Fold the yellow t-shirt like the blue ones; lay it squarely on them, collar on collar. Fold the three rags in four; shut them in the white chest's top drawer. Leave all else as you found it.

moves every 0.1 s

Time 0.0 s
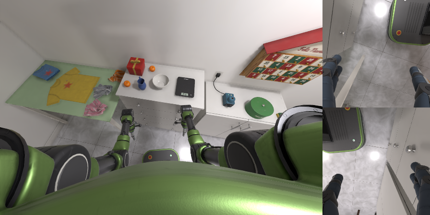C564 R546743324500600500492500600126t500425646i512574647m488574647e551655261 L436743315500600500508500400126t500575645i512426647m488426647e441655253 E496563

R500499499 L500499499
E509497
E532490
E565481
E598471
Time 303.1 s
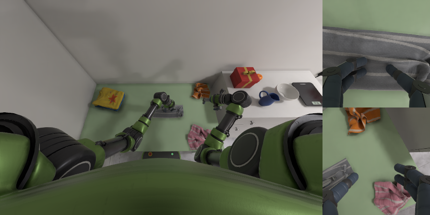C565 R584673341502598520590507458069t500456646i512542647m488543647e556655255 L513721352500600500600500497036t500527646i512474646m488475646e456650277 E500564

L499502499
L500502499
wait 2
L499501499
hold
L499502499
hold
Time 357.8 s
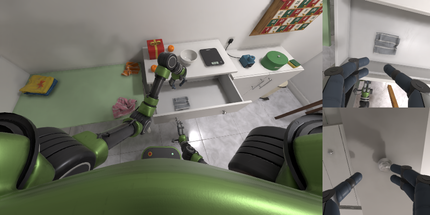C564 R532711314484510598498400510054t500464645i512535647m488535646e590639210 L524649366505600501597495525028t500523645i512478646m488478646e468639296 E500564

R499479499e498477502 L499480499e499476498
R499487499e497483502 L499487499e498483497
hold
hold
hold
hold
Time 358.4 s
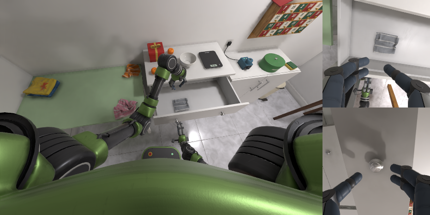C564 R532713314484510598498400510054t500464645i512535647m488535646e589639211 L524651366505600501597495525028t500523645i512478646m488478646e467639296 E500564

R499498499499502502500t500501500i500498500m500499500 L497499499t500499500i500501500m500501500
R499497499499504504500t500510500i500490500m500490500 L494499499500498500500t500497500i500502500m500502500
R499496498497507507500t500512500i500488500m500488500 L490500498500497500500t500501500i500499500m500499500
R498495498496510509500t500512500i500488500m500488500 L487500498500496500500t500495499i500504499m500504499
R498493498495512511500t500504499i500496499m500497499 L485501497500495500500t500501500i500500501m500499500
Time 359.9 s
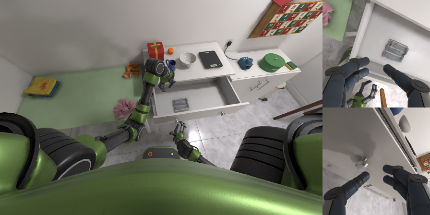C564 R533702313518535592557420519025t500479646i512521646m488520647e595637215 L506653363503600502589496546026t500522645i512479647m488479647e459645288 E500564

R499483499494509518500 L480501495500493500500
R499481500494508519500 L480501494500493500500
R499480501495507520500 L480502493500493501500
R499477501495506520500 L479502493500492501500
R499475501495505520500 L477503492500492501500
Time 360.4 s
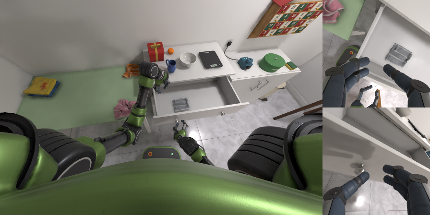C564 R533694313516548586580443517026t500478646i512521646m488521646e588634202 L497654361502600502583497555026t500522645i512479647m488479647e455648284 E500564

R498471502494504520500 L475504491500491501500
R496467504494502519500 L474506489499490501500
R492460508492499517500 L470509486498489501500
R488456513491497514500 L468513484497489501500
R484457522488499510500 L468516483497489502500
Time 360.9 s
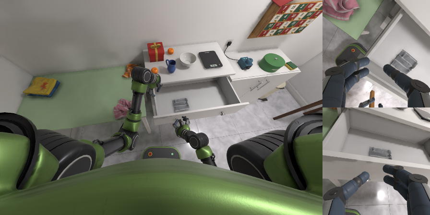C564 R530679316504561579593469520026t500478646i512521646m488521646e568635193 L485657356501600501574499568026t500522645i512479647m488479647e450651277 E500564

R482464530485502507500 L471518483497489502500
R483475533484507507500 L476516486498491502500
R485485532484511507500 L482513489499493501500
R487493527485514508500 L486510492499495501500
R488496524486515508500 L489508493499495500500
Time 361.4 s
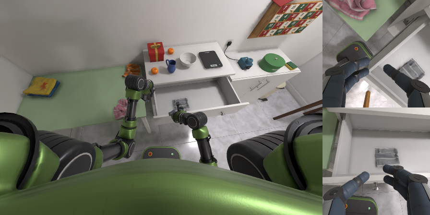C565 R523669329503578563598485515026t500478646i512521646m488521646e561649218 L475664350499600498564502577026t500522645i512479647m488479647e446653267 E500564

R489497521487515508500 L491506494500496500500
R490497520488516507500 L492505495500496500500
R492498519488516507500 L493504496
R493499518488517507500 L494505496500497500500
R493499518488517507500 L495504497501498500500
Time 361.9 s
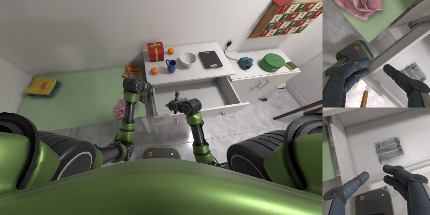C564 R519669338507589545600497492026t500478646i512521646m488521646e556654237 L471667349499600497560503580026t500522645i512479647m488479647e445654263 E500564

R493499517489517506500 L496504497501498500500
R493500516489517506500 L496503497501498500500
R493500515490517506500 L497503497501498500500
R494500514490517506500 L497503498501498500500
R495500513490518506500 L497503498
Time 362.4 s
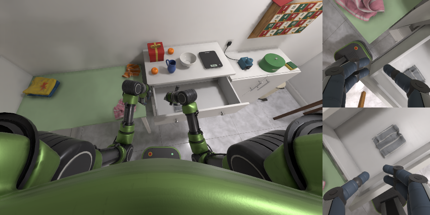C565 R516669346507596527594502466026t500478646i512521646m488521646e552655251 L470669348500600498557502582026t500522645i512479647m488479647e444655260 E500564

R495501512490518506500 L498502498501498500500
R495501512490518506500 L498502498
R496501511491518505500 L499502499
R496501511491518505500 L498502499501499500500
R497501509492517505500 L499502499
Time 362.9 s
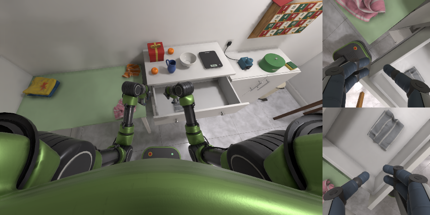C565 R514670351504599510580503440026t500478646i512521646m488521646e549654261 L469670348500600499555501583026t500522645i512479647m488479647e444655259 E500564

R497500508492515504500 L499501498
R498500506494512503500
R499500503496509502500 L500500499
L500500499
R500499500499502501500
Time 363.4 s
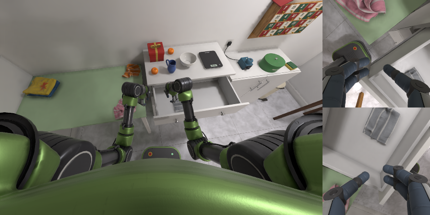C565 R513670353500600501568500427026t500478646i512521646m488521646e547654266 L469670347500600500555500584026t500522645i512479647m488479647e444655258 E500564

hold
hold
R500500499
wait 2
R501500498
L501500499
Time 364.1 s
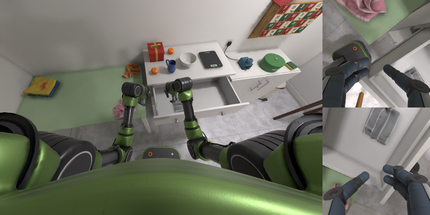C565 R513670353499600500568500427026t500478646i512521646m488521646e547653266 L469671347500600500555500584026t500522645i512479647m488479647e444655258 E500564

hold
hold
hold
B500501501
B501508506
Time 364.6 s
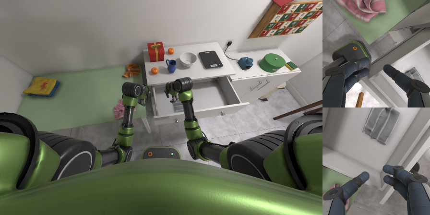C565 R513670353499600500568500427026t500478646i512521646m488521646e547654266 L469671347500600500555500584026t500522645i512479647m488479647e444655258 E500564

B503520517
B505535528
B507547537
L493500500500499498500 B507555543
B507557546
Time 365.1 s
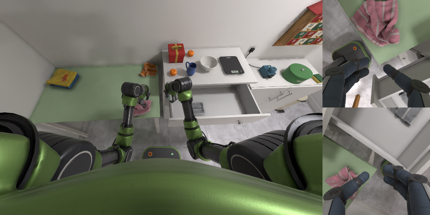C565 R513671353500600500568500427026t500478646i512521646m488521646e551653264 L468671347500600500554500584026t500522645i512479647m488479647e447655257 E500564

R501499498 B507555545
B506548540
B505538532
B503525521
L504499499 B502511510
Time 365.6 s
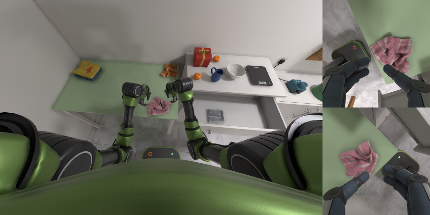C565 R515670353500600500568500427026t500478646i512521646m488521646e551654266 L470671347501600500554499584026t500522645i512479647m488479647e447655257 E500564

hold
hold
hold
hold
hold
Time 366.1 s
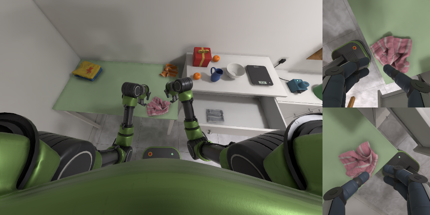C565 R513670353499600500568500427026t500478646i512521646m488521646e547654266 L468670347500600500554500584026t500522645i512479647m488479647e443655258 E500564

hold
hold
hold
hold
R500504499t500503499i500499500m500498500 L502503500t500499500i500502499m500502499
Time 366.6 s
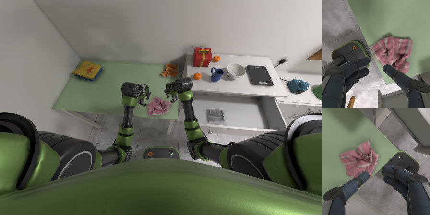C565 R513670353499600500568500427026t500478646i512521646m488521646e547654266 L469671347500600500554500584026t500522645i512479647m488479647e443655258 E500564

R498509499500501500500t500511496i500492498m500492498 L502509501500499500500t500495499i500505499m500505499
R497516498500502500500t500504499i500497499m500497499 L502516501t500499500i500502500m500502500
R496521498500504500500t500511496i500491497m500491497 L503522502500498500500t500495499i500504499m500504499
R496526497500504501500t500499501i500499500m500499500 L505527502500498500500t500502501i500498501m500498501
R496531497500505501500t500506498i500494499m500494499 L506531501500498500500
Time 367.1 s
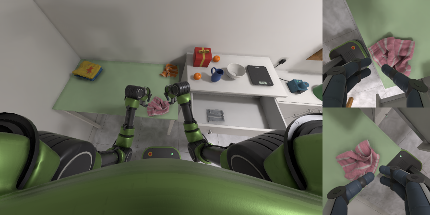C565 R512679353499600500565500424010t500487643i512514645m488514645e548654263 L470679349500600500552500585020t500519645i512482646m488482646e444655256 E500564

R497533495500505500500t500493503i500504502m500505502 L505534500500498500500
R497534495500504500500 L504535499501497500500t500501500i500499500m500498500
R497534493500504500500 L503535498
R498533492500504500500 L503534497501498500500
R499533491501504500500 L503534496500498500500
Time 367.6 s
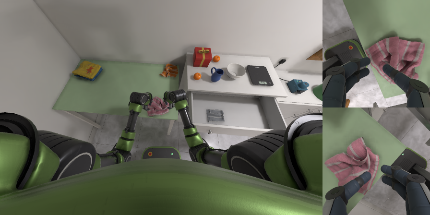C565 R511695351499600499559500420020t500481645i512517646m488518646e550655257 L472695348500600500549500587024t500521645i512480647m488480647e443655251 E500564

R500533490501503500500 L503534495500498500500
R500530491501503499500 L502531494
R500526491 L501528493501499500500
R500520492 L500521494501499500500
R501514494500501500500 L500515496
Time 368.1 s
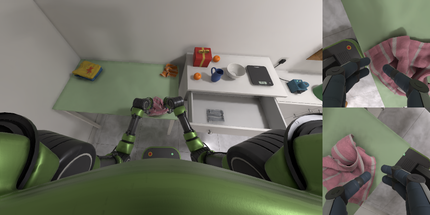C565 R511706347500600500557500418020t500481645i512518646m488518646e551655252 L473707346500600500548500588024t500521645i512480647m488480647e442655248 E500564

R501508496 L500508497
hold
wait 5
R500499500
hold
hold
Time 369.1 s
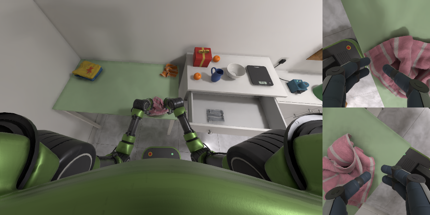C565 R511708347500600500556500417020t500481645i512518646m488518646e551655252 L473710346500600500547500588024t500521645i512480647m488480647e441655247 E500564

R500499499
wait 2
R500504499 L500502499
R499509499 L500504499
R499513499 L500506499
R499514499 L500507500
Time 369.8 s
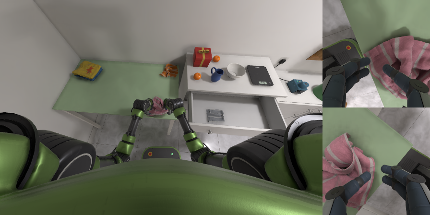C565 R511711347500600499556500417020t500481645i512518646m488518646e551655252 L473711346500600500547500588024t500521645i512480647m488480647e441655247 E500564

R499513500 L500509500
R498512500 L500509499
R497511501 L500510499
R496511501 L500511499
R495510503 L500512499
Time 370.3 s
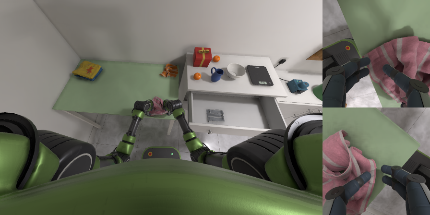C565 R510716347500600499556500417020t500481645i512518646m488518646e551655253 L473715346500600500547500588024t500521645i512480647m488480647e441655247 E500564

R494510505 L500512499
R494508507 L500512499
R494506508 L500511499
R496503505 L500508499
R498501502
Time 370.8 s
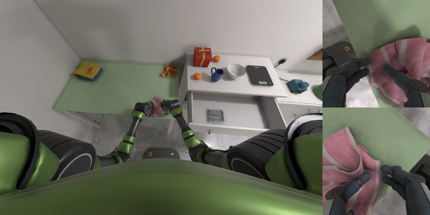C565 R507720350500600500556500417020t500481645i512518646m488518646e549655256 L473721346500600500547500588024t500521645i512480647m488480647e442655247 E500564

hold
hold
hold
R500501499 L500501499
R500502499
R500503499 L500502500
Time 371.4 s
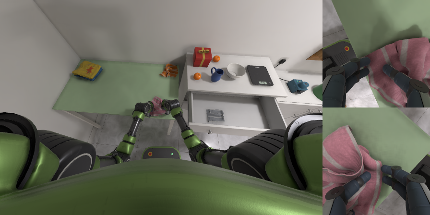C565 R507721350500600500556500417020t500481645i512518646m488518646e549655257 L473721346500600500547500588024t500521645i512480647m488480647e442655247 E500564

R500503500 L501502500
R500503500 L501503500
R500503500 L500503499
R500503499 L500503499
R501503499
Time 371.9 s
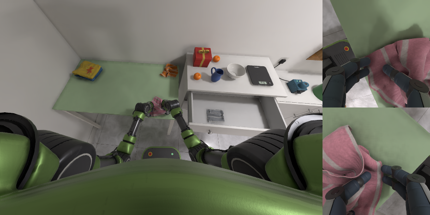C564 R507722351500600500556500417019t500482645i512518646m488518646e549655257 L473722346500600500547500588024t500521645i512481646m488480646e442655248 E500564

R501504499
L500502499i500499500
R501503498
Rt500498501 Li500499501
hold
Li500499501
Rt500497501 Lt500500501
Li500498501m500500501
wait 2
Rt500497502 Lt500501500
Rt500502501i500497500m500496500 Lt500495500i500504500m500505500
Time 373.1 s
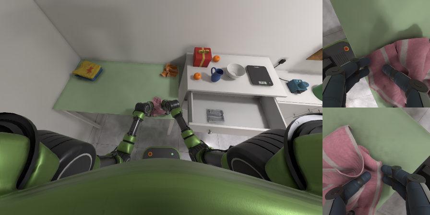C564 R507722351499600500556501417020t500482645i512518646m488518646e549655257 L473722347500600500547500588023t500521646i512480647m488480647e442655248 E500564

Rt500503500i500496500 Lt500494500i500505500
Rt500505500i500496500m500495500 Li500505500m500505500
R501503498t500505500i500496500m500495500 Lt500494500i500505500m500505500
Ri500496500m500495500 Lt500494500i500505500m500505500
Rt500504500i500496500m500495500 Lt500495500i500505500m500505500
